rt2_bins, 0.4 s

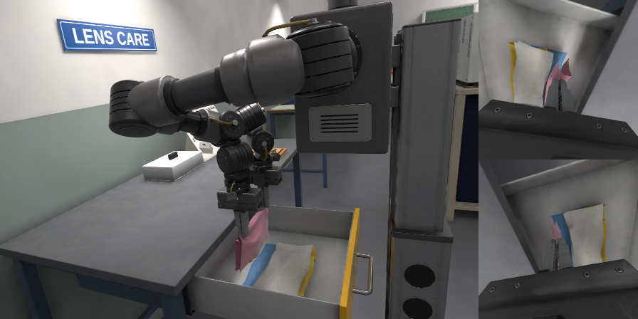R 301 -77 864, 0 -1 -100, -100 3 0, 5. L 305 108 864, 0 0 -100, 100 -2 0, 3. Base. Camera -13 806 1288, 39 -88 -28, -92 -37 -10

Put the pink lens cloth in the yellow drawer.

0 128 128 121 128 128 128 240 128 128 121 128 128 128 243 128 128 128
